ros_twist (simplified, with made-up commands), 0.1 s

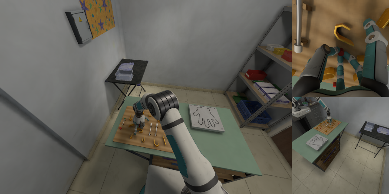R 523 362 847, 0 0 -100, 47 88 0, 11, tips 0 -14 146, 89 -29 145, 9 11 146, -6 10 146, -90 -30 145. Base. Head 11 44. Camera 23 206 1713, 70 14 -70, 20 -98 0

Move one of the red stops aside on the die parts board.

twist: {linear: {x: 0.000, y: 0.000, z: 0.000}, angular: {x: 0.00, y: 0.00, z: 0.00}}
gripper: {position: 0.000}
thumb: {thumb_x: -0.005, thumb_y: -0.085, thumb_z: 0.050}
index: {index_x: 0.000, index_y: 0.000, index_z: 0.000}
middle: {middle_x: 0.045, middle_y: 0.070, middle_z: 0.045}
ring: {ring_x: -0.040, ring_y: 0.065, ring_z: 0.040}
little: {little_x: 0.000, little_y: 0.000, little_z: 0.000}
cmd_vel: {linear: {x: 0.000, y: 0.000}, angular: {z: 0.00}}
head: {pan: 0.00, tilt: 0.00}
